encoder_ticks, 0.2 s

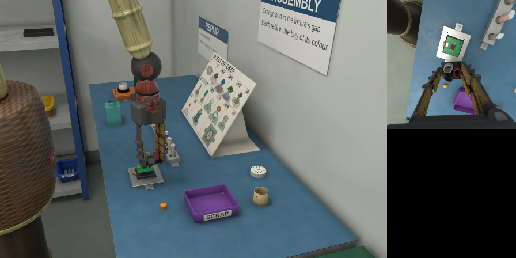R joints 0 21 41 102 -2 15 60, 489 -6 107, 1 -1 -100, 85 52 0, 49. Torso joints 366. Base. Camera 505 -951 670, 10 89 -45, 99 -11 1
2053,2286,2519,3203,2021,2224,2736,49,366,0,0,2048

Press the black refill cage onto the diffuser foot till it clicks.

2001,2286,2535,3215,2048,2197,2939,40,365,0,0,2048
